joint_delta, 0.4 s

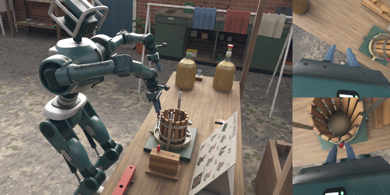R joints 107 -8 -119 85 -87 62 92, 453 96 193, 29 -1 -96, 0 -100 1, 28. L joints 108 93 -95 132 -103 91 56, 365 406 315, 36 19 -92, 33 -94 -7, 36. Torso joints 353. Base. Camera 735 -1113 913, -25 85 -46, 95 31 5

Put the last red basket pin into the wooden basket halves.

R585602532620529541519500 L457377501556507478603501 B500500500
